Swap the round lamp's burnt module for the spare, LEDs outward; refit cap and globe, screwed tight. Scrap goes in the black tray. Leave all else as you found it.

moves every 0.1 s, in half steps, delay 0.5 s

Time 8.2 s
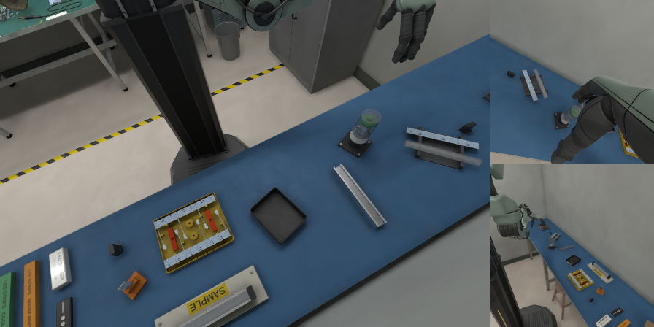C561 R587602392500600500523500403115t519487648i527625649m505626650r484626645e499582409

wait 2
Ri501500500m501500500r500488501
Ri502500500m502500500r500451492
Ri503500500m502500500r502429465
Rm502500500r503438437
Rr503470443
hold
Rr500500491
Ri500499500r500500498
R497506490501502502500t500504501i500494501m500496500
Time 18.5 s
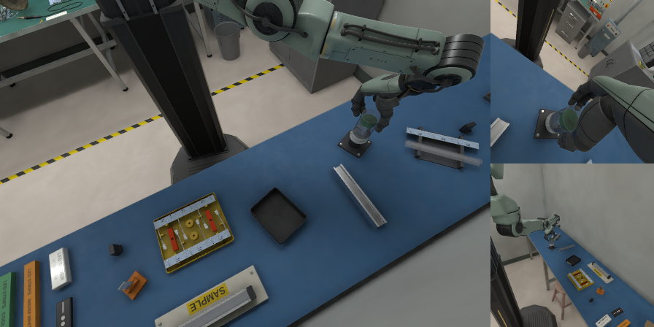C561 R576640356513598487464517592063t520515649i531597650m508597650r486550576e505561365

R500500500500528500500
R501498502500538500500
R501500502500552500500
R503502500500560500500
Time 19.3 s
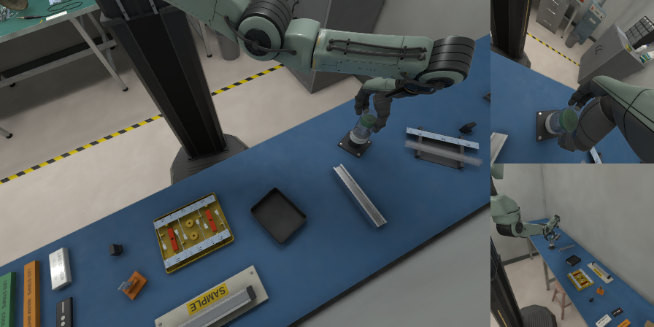C561 R576640356509598484489517598063t520515649i531597650m508597650r486548580e500572366

R502500499500580500500
R503500497499578498500
R503502497499576498500
R502502499500576500500
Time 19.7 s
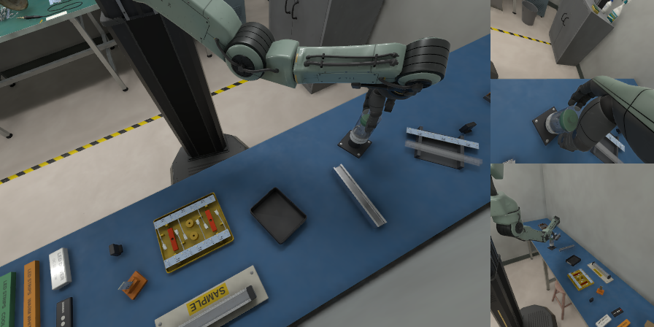C561 R577640356499598481539518590063t520515649i531597650m508597650r486548580e491587367

R502500499500574500500
R503500497500574500500
R503500497500576500500
R500500497498576501500
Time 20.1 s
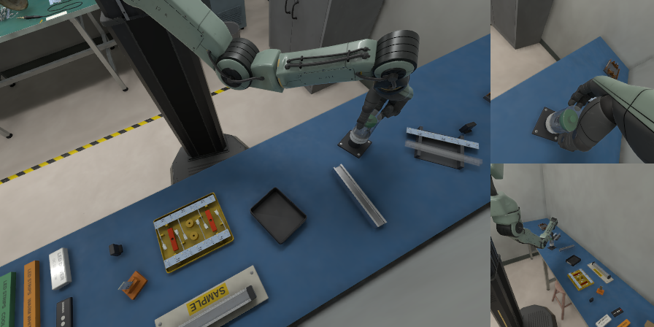C561 R577640356489598485584518552063t520515649i531597650m508597650r486548580e483598372

R500500497497576500500
R499500498497576500500
R499500498498576501500
R499500496500576500500
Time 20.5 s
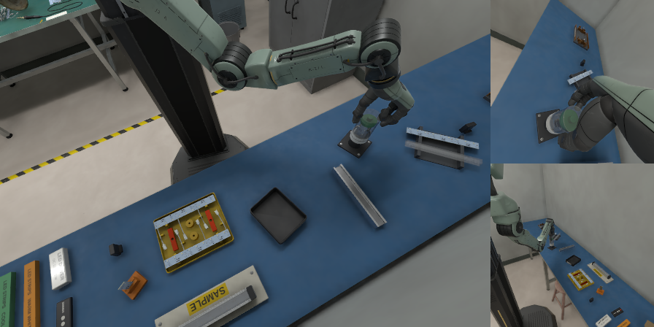C561 R577640356482598495598517497063t520515649i531597650m508597650r486548580e479604377

R497500497500576500500
R497502500500578503500
R499500498500578503500
R497500500498576501500
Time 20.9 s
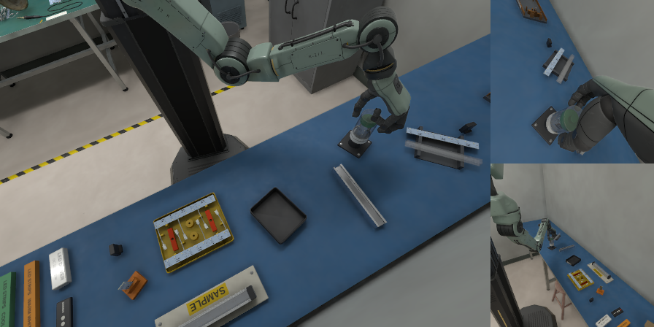C561 R577640356482598503584517449063t520515649i531597650m508597650r486548580e479604383

R496498498498576501500
R496498498501574502500
R497498500501574502500
R497500500500572500500
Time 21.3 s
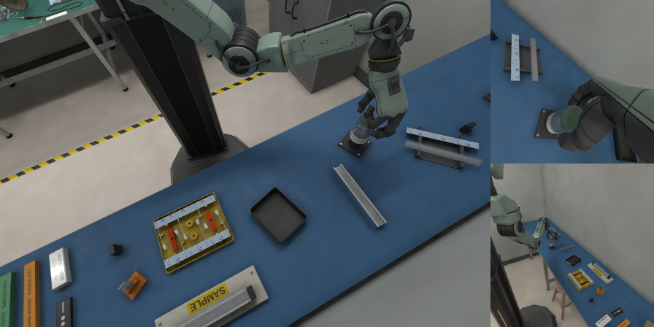C561 R577641355488598514534518408063t520515649i531597650m508597650r486548580e485600386

R497498500500566500500
R496498501500562500500
R496498501500556500500t500504500i500496500m500496500
R497500500500544500500t500505500i500495500m500495500
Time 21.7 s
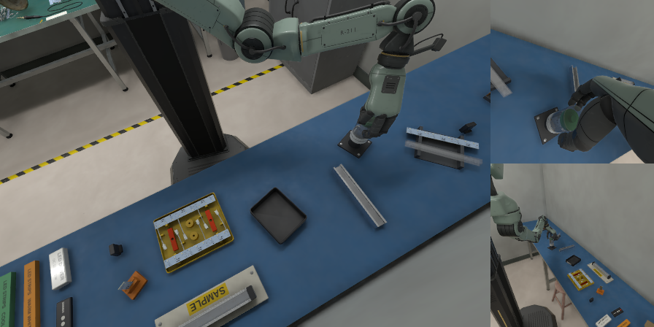C561 R576641355498598519478518404063t520515649i531597650m508597650r486548580e494589386

R497498500501530502500t500505500i500495500m500495500
R498498501t500504500i500495500m500495500
R500498500500502500500t500499500i500495500m500495500
Ri500495500m500495500
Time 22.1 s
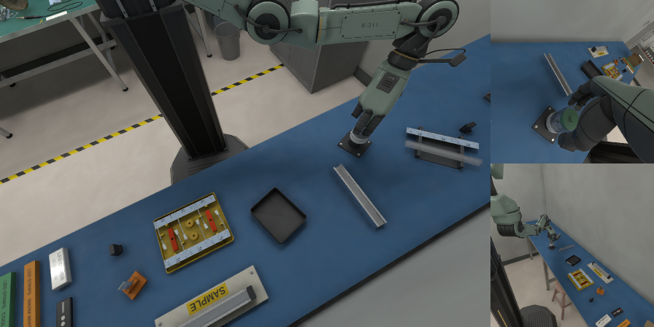C561 R576641355507598517434518427063t520515649i531597650m508597650r486548580e503575384

Ri500500499m500495500
R503500500500488500500t500505499i500498499m500499499
R503500500500470500500t501512498i499495499m500496498r500500497
R503500500500454500500t501518497i499491499m500493497r500500496
